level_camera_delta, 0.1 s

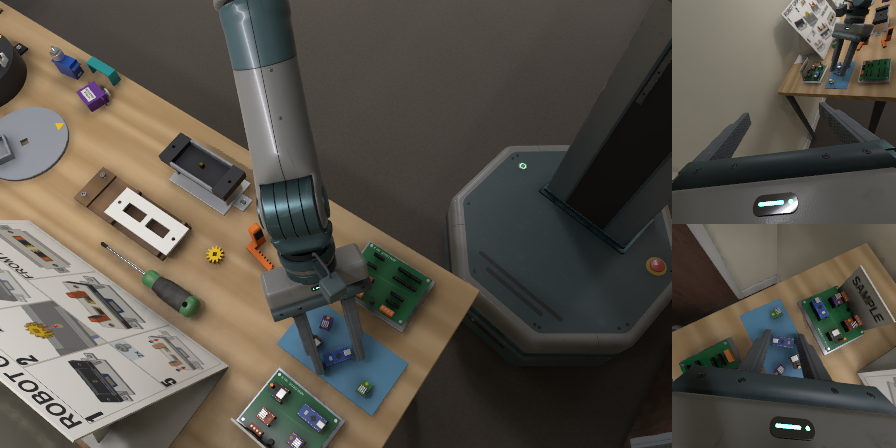R -31 825 187, 16 87 -47, -95 0 -32, 48. L 276 611 -15, -87 48 -12, 5 31 95, 128. Camera 851, -4 90 43, 100 4 0

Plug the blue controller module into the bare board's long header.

R500500500499500501497 L500500500500500500500
